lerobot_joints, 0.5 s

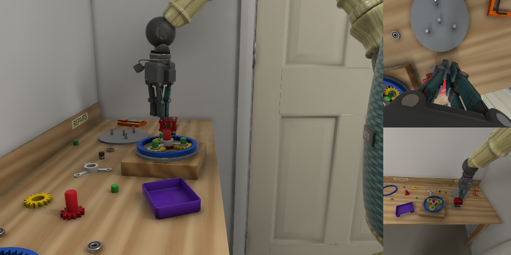R joints 149 22 9 110 -37 -43 48, 705 -295 93, 5 -2 -100, -39 -92 0, 7. Torso joints 495. Camera 392 642 295, 21 -94 -25, -98 -22 0
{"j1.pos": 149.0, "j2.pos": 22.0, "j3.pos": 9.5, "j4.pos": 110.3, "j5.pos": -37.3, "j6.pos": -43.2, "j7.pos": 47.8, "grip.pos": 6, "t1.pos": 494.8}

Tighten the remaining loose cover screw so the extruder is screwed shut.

{"j1.pos": 150.2, "j2.pos": 6.8, "j3.pos": -2.6, "j4.pos": 110.6, "j5.pos": -12.1, "j6.pos": -39.8, "j7.pos": 96.0, "grip.pos": 0, "t1.pos": 494.3}
